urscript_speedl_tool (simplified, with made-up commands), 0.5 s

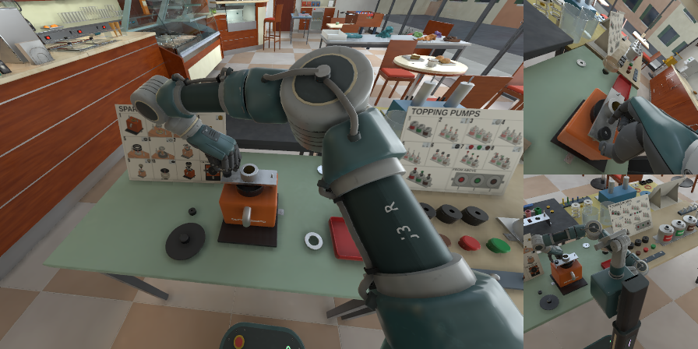R -102 344 359, 1 100 0, 100 -1 -7, 21, tips 15 22 125, 15 72 125, 6 43 74, -10 40 66, -21 38 59. Base. Head 6 46. Camera 555, 0 72 69, 100 0 0

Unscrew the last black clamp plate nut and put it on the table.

speedl(in_tool([0.000, -0.001, 0.021, 0.00, 0.00, 0.00]), a=5)
rq_move(198)
set_thumb([0.000, 0.000, 0.000])
set_index([0.000, 0.000, 0.000])
set_middle([0.000, 0.000, 0.000])
set_ring([0.000, 0.000, 0.000])
set_little([0.000, 0.000, 0.000])
set_base([0.000, 0.000, 0.000])
set_head([0.00, 0.00])
